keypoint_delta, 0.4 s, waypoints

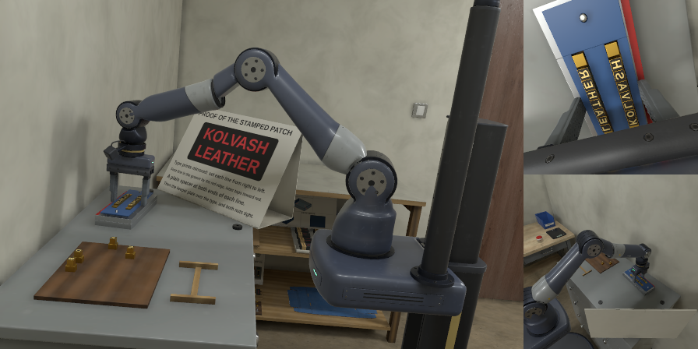R -309 389 1182, -1 100 0, -100 -1 6, 69. Base. Camera 1379, 3 23 97, 99 -11 0

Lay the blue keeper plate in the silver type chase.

R500488501489500498512500497 B500501500
